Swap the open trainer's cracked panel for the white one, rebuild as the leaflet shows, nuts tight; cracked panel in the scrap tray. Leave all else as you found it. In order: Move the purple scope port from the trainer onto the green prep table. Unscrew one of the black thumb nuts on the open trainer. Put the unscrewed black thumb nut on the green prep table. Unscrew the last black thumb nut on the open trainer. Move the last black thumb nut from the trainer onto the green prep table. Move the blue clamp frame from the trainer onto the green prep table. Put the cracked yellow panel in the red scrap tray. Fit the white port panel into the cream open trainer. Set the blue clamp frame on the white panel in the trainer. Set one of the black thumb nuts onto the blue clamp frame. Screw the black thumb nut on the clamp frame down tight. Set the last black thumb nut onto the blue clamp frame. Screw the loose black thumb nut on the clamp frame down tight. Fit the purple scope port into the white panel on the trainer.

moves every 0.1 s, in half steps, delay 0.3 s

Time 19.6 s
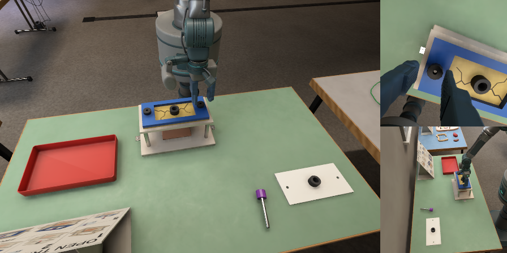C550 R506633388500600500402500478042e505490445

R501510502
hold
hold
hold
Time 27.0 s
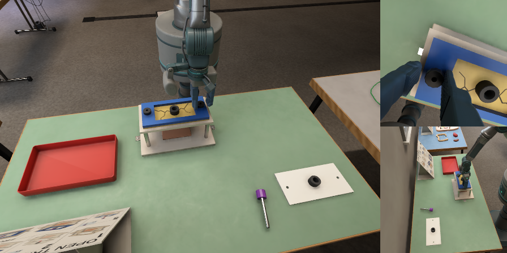C550 R507637388500600500402500478038e505493442

R505498495500442500500
R507496492500406500500
R510496491500384500500
R513496492500380500500
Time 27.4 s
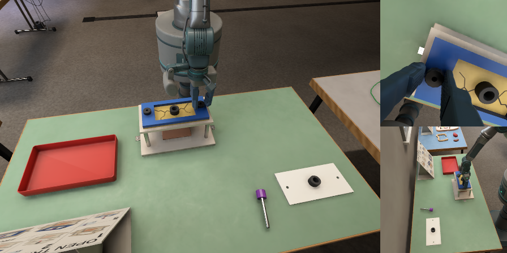C550 R507637388500600500405500468029e506493442

R514496495500380500500
R515496498498380501500
R517496500498380501500
R517498504500382500500
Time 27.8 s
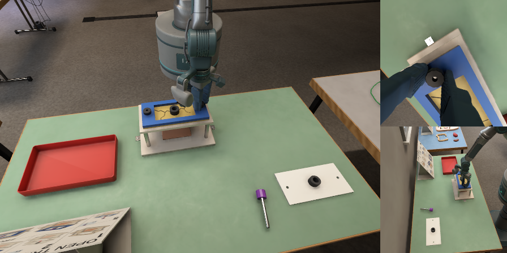C550 R509637386499600500456500410028e507494441

R516498507500382498500
R516498511501380498500
R513498514500380500500
R510498516500380500500
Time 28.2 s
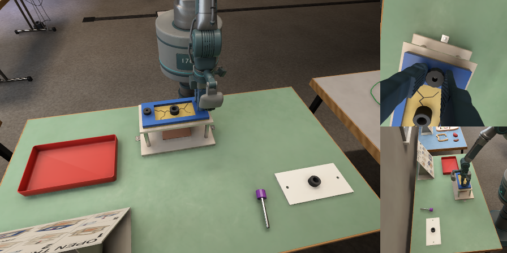C550 R512637386499600500537500407028e508494441

R506498518500382500500
R504498518502382499500
R500498518502382500500
R497498518502380502500
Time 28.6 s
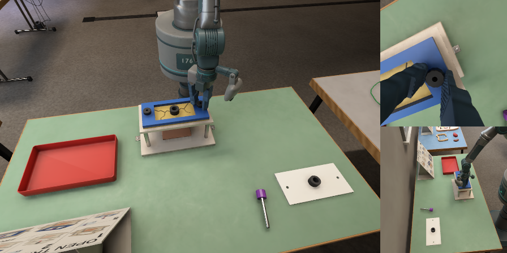C550 R514637388499600499594500466028e509493442

R493498517500380502500
R491498516501380503500
R488498514501380503500
R486498511500380503500
